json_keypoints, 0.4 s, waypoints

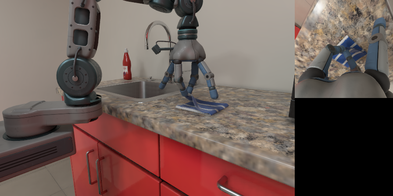R 454 -300 973, 0 0 -100, 100 1 0, 0, tips 0 -8 158, 108 0 151, 0 10 159, -97 0 156. Camera -50 -664 1096, 65 72 -23, 74 -68 -3
{"arm": {"points": [453.6, -300.3, 1092.9, 443.9, -300.1, 972.9, 463.9, -300.0, 972.9], "thumb": [0.0, -7.8, 158.4], "index": [108.5, 0.0, 150.6], "middle": [0.0, 10.2, 158.7], "ring": [-96.7, 0.0, 155.6]}}

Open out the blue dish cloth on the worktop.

{"arm": {"points": [453.8, -362.0, 1117.0, 444.0, -361.9, 997.0, 464.0, -361.8, 997.1], "thumb": [0.0, 10.6, 147.5], "index": [108.9, 0.0, 150.3], "middle": [0.0, -15.9, 142.0], "ring": [-97.5, 0.0, 155.4]}}
